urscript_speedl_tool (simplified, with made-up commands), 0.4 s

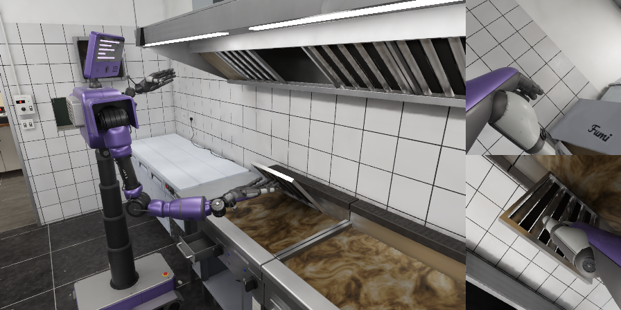R 145 639 1616, 43 -85 30, 71 52 47, 51, tips 98 182 130, 47 251 170, 8 267 179, -31 254 171, -69 211 155. L -550 133 2501, 94 -16 -31, -24 34 -91, 168, tips 26 18 216, 37 -182 218, 7 -183 219, -22 -184 213, -49 -181 180. Camera 1845, -1 32 95, 100 3 0

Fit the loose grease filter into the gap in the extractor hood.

right: speedl(in_tool([-0.003, 0.004, -0.002, -0.01, 0.02, -0.02]), a=5)
right: rq_move(178)
right: set_thumb([0.000, 0.000, 0.000])
right: set_index([0.000, 0.000, 0.000])
right: set_middle([0.000, 0.004, -0.001])
right: set_ring([0.000, 0.000, 0.000])
right: set_little([0.000, 0.000, 0.000])
left: speedl(in_tool([0.000, 0.000, 0.000, 0.00, 0.00, 0.00]), a=5)
left: rq_move(0)
left: set_thumb([0.000, 0.000, 0.000])
left: set_index([0.000, 0.000, 0.000])
left: set_middle([0.000, 0.000, 0.000])
left: set_ring([0.000, 0.000, 0.000])
left: set_little([0.000, 0.000, 0.000])
